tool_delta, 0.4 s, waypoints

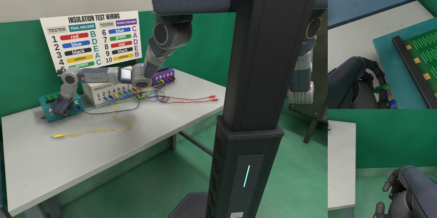R 552 377 1074, -40 91 -6, -14 0 99, 12, tips 17 28 106, 17 66 108, 6 43 74, -10 40 66, -21 39 59. L -511 497 858, -3 87 48, 76 -30 58, 1, tips 18 -35 106, 22 -57 109, 7 -46 63, -10 -44 55, -22 -42 51. Base. Camera 532, -2 50 87, 100 3 0

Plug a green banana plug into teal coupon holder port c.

R500500500500500500501i500500500m500500499r500500500l500500500 L502500500500500500507t499507501i496493499m500501502r500500501l500501500
